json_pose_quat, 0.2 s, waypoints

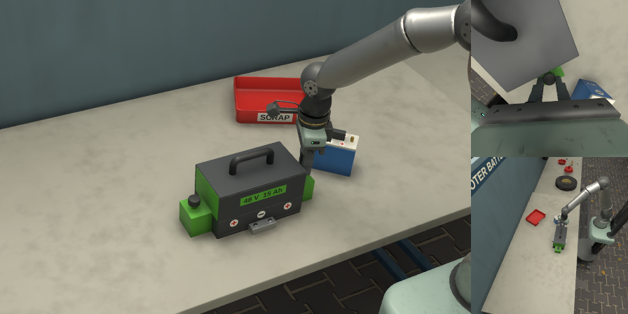R 470 175 925, 0 0 -100, 92 -39 0, 24. Camera -519 916 1918, 68 -39 -63, -45 -89 6
{"arm": {"position": [0.470, 0.175, 0.925], "rotation": [0.001, -0.833, -0.553, -0.002], "gripper": 0.024}}

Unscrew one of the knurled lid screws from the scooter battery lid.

{"arm": {"position": [0.473, 0.175, 0.925], "rotation": [0.001, -0.666, -0.746, -0.002], "gripper": 0.019}}
